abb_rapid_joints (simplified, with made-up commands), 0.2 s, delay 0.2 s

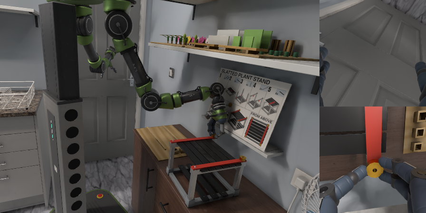R joints 37 20 87 -33 -94 -115, 467 -572 1009, 3 8 -100, 32 95 8, 15, tips 0 -15 144, 12 17 146, -12 15 146. L joints 41 36 76 -30 -114 -46, 532 685 1111, 33 34 -88, -94 6 -33, 126, tips 0 75 145, 12 -74 147, -12 -74 147. Torso joints 771. Base. Camera -440 -1066 1471, 66 68 -32, 73 -67 8
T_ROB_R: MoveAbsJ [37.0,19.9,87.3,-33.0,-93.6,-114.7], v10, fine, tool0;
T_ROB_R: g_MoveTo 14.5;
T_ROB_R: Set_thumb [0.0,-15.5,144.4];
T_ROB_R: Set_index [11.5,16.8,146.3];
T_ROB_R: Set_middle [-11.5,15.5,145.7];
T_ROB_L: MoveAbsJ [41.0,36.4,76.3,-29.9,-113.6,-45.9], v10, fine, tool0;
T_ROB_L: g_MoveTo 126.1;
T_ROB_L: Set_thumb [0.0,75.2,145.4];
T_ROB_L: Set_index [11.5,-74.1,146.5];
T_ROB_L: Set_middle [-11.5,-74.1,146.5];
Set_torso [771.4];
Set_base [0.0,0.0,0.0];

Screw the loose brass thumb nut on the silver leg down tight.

T_ROB_R: MoveAbsJ [37.0,20.1,87.0,-33.3,-94.1,-113.9], v10, fine, tool0;
T_ROB_R: g_MoveTo 19.6;
T_ROB_R: Set_thumb [0.0,-18.7,144.7];
T_ROB_R: Set_index [11.5,20.1,146.5];
T_ROB_R: Set_middle [-11.5,18.8,145.9];
